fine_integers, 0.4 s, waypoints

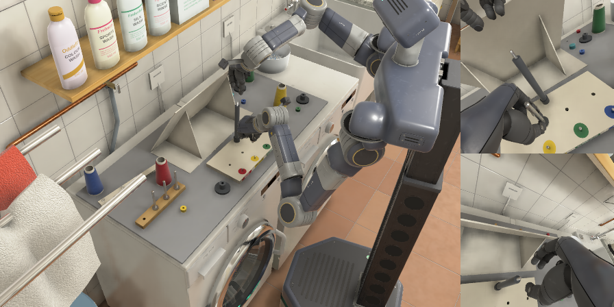R 533 -56 278, -1 0 -100, 70 -71 -1, 32, tips 15 24 125, 24 70 126, 6 71 126, -10 40 66, -21 39 60. L 459 -16 107, -2 -21 -98, -96 28 -5, 0, tips 15 -37 124, 16 -55 126, 6 -45 64, -10 -42 57, -21 -41 52. Base. Camera 68 1162 1229, 27 -66 -70, -93 -38 0
53336,-5609,27841,-29044,-11937,163,3163,1489,2368,12470,2389,7005,12552,595,7059,12585,-1011,4032,6597,-2149,3903,5985,45909,-1578,10743,17832,-24000,2444,0,1498,-3677,12419,1623,-5513,12558,643,-4468,6420,-972,-4225,5717,-2133,-4138,5201,0,0,0

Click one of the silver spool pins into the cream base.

53342,-5618,27810,-29043,-11941,168,3167,1500,2299,12452,2388,7023,12556,596,7047,12585,-1014,4040,6612,-2124,3902,5987,45459,-11678,8414,16834,-24574,2478,9,1704,-4719,12114,1810,-4517,12169,644,-4516,6390,-1072,-4312,5689,-2121,-4186,5169,-6,0,1
